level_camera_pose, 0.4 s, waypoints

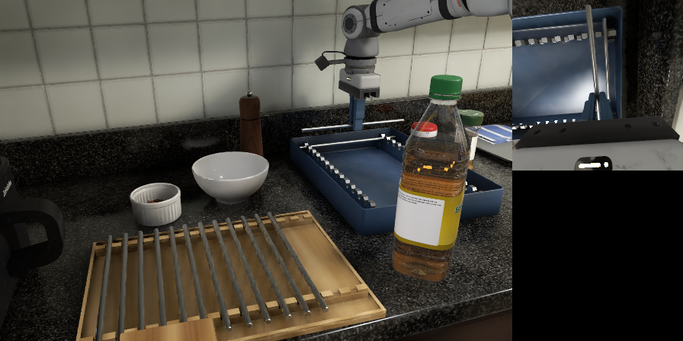R 222 296 966, 0 100 0, -24 0 97, 7. Base. Camera 1294, -1 39 92, 100 3 0
R555574491500600500476500597007 B500500500

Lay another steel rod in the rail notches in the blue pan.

R555585491500600500475500597000
